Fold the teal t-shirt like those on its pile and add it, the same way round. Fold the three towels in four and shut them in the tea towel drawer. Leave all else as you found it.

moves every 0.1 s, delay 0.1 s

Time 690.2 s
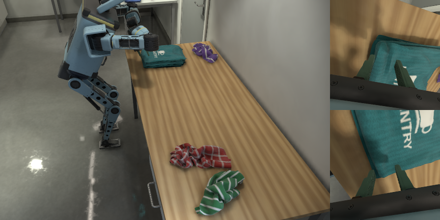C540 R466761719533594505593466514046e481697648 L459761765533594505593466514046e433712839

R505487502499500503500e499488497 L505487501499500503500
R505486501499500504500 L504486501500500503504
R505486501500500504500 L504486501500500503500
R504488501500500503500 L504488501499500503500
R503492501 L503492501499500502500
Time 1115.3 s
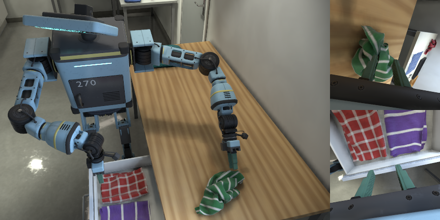C540 R429760439500600501521501402049e357689458 L581760448510572431510430429035e557678549

L501503491494506499500
L502504493494506499500
L501504493494506499500
L502506495495504499500
L502507496497503499500
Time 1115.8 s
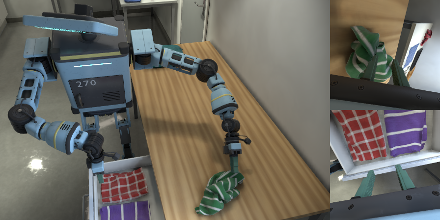C540 R429760439500600501521501402049e357689458 L582763444503564423503423436032e556688549

L501508497498502499500
L500508499
L500507500
L500505500
L500504499
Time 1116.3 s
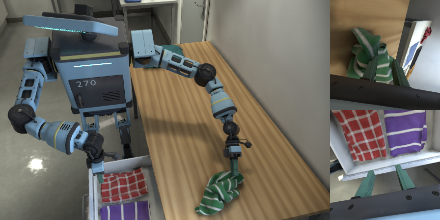C540 R429760439500600501521501402049e357689458 L583767444502562421501421438032e554694548

hold
hold
hold
L499498500
L499496500
L498494501
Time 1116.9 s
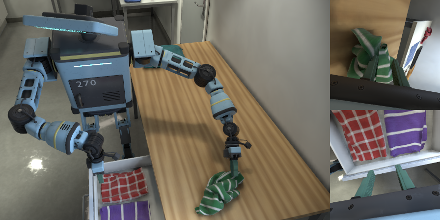C540 R429760438499600501521501402049e357689458 L582767443502562421501421438032e554695548

L497493501
L496492500
L494492499501499500500
L493493499503499501500
L492494499505499501500
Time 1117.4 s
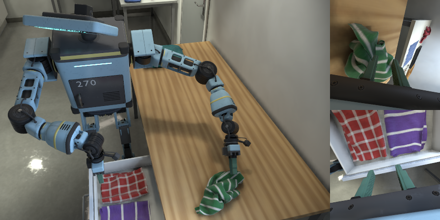C540 R429760439499600501521501402049e357689458 L581764444502562422501422438032e555691549

L490498500507498501500e503478490
L490500500508498501500e502476487
L489501500509498501500e500479486
L490502501509498501500e499482486
L490501500509498501500e498484486
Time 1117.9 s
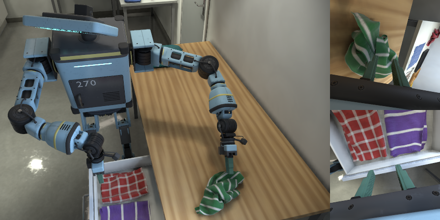C540 R429760439499600501521501402049e357690458 L575762443503572430504430429032e556680544

L491504500509497501500e498489487
L492504497507498500500e497494488
L493507496505499500500e497500489
L494507494e497503491
L495510495e498508492
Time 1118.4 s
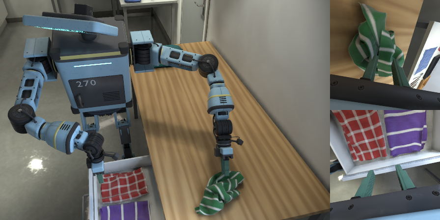C540 R429760438500600500521501402049e357689458 L571764442506580440507440420032e555675537

L497507494e498507494
L498507496e498507495
L498505496e498505495
L498504497501500500500e498503496
L499502498
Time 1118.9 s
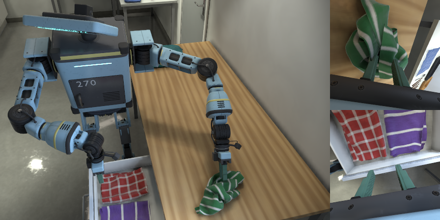C540 R429760438500600501521501402049e357689458 L569768440505581441507441420032e553679534

hold
hold
hold
L499502498498500500504
L497504496496499500508
L497505495494499500500
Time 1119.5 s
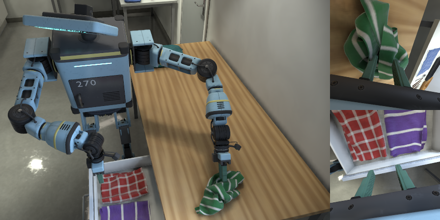C540 R429760439500600501521501402049e357689458 L568769439505580441507441420036e553679534

L498504494494500499504
L499503495494500499500e500508502
L499502495493500499500
L501502496493500499500
L501500496493501499500e500508504
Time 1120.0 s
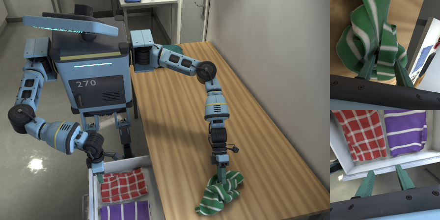C540 R429760439499600501521501402049e357690458 L567771437507573432507432427044e553682534

L501499496493501499500e500511507
L501499497493501499500e500512507
L501499496493501499500
L501499497493501500497e499513508
L501497496493501499500
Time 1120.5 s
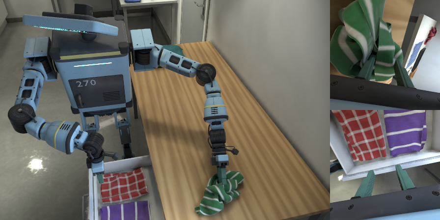C540 R429760438500600501521501402049e357689458 L567771435506564423505423436044e553687536

L502496497493501499494
L502494497494501499500
L502494499495501500493
L502493499496502500495
L502493500
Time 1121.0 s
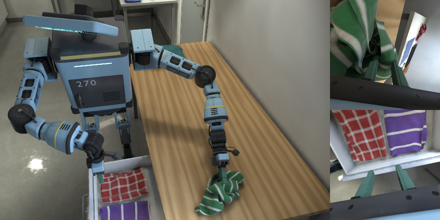C540 R429760438500600501521501402049e357689458 L568768433505554416504416446028e553691539

L501495500499501500500
hold
hold
L500500500
hold
hold
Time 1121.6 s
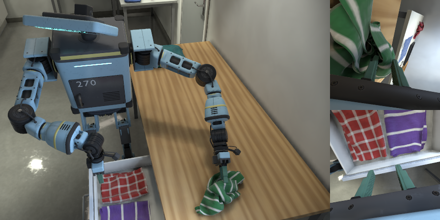C540 R429760438499600501521501402049e357689458 L569766433503553415503415447030e553689539

L504500500
L508500500
L509500500
L509501500
L509500501
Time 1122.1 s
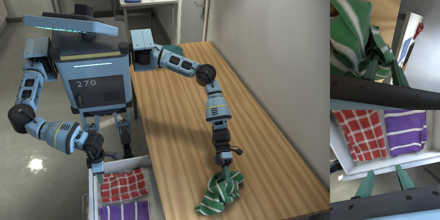C540 R429760438499600501521501402049e357689458 L572767433503553415503415447030e553688537

L509500501500500499500
L510500501
L509500501
L509500501
L509500500
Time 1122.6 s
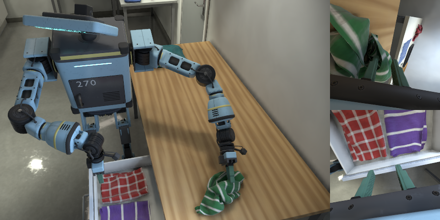C540 R429760439500600501521501402049e357689458 L577767434503553415502415447030e552687534

L509500501
L508500501
L505501501
L502500500
hold
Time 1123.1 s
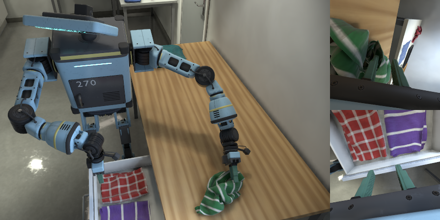C540 R429760439499600501521501402049e357689458 L580767434503553415502415447030e551686532

hold
L503501498499502500497
L505502497497503500500
L506503497496503500497
L506503497497503500496
L507502497497503500500
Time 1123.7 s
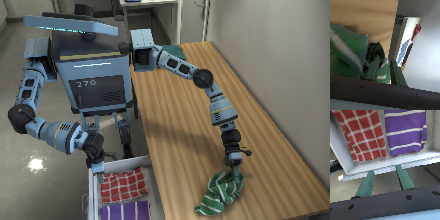C540 R429760438499600501521501402049e357689458 L582768433500550413501413450025e549689529

L506502497496503500500
L507502498496503499500
L507500498496502500497
L508500498496502500500
L507500498496502500500
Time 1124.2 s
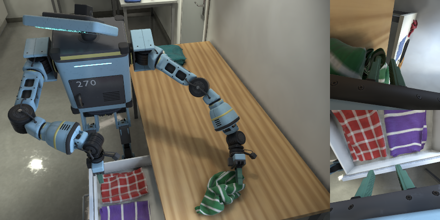C540 R429760438499600501521501402049e357689458 L586769431495544410498410456020e544698524

hold
hold
hold
L500500500
hold
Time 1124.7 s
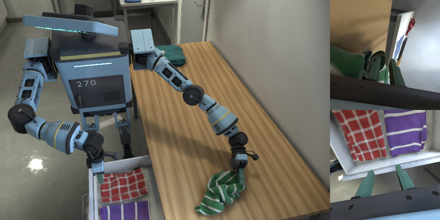C540 R429760438500600501521501402049e357689458 L587769431494541409498409459020e538706521

hold
L501502499502500499500e492508496
L500502497504500499500e486514492
L498501496e489510494
L499501498501500500500e497504498
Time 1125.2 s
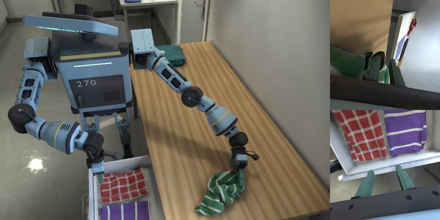C540 R429760439500600501521501402049e357689458 L587769430494544410497410456020e535709520

L500501500e500501499
Le500500499
hold
hold
R500500500 L500500500501500500480
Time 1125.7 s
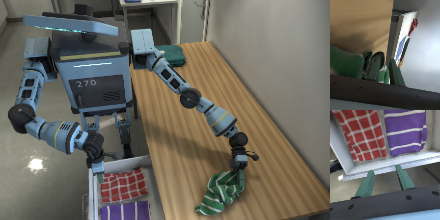C540 R429760438500600501521501402049e357689458 L587769430494545411497411455020e534710519

hold
hold
L500500500
hold
hold
L503496497498498500500e514481504
